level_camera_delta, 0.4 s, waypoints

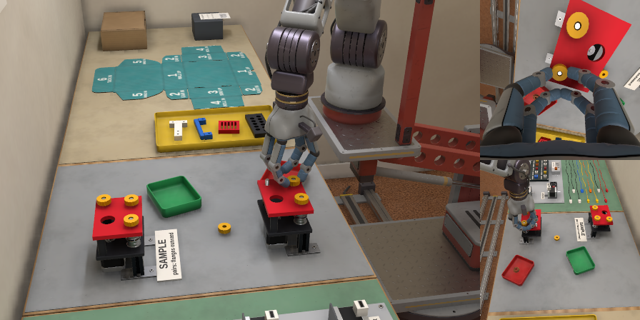R 94 585 972, 0 100 1, -87 1 -49, 19, tips 19 -17 146, 18 17 147, -18 6 142, -18 -4 142. Camera 1502, 0 50 87, 100 0 0

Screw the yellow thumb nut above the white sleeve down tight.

R506500502500539500485t500528485i500462477m500476484r500523484
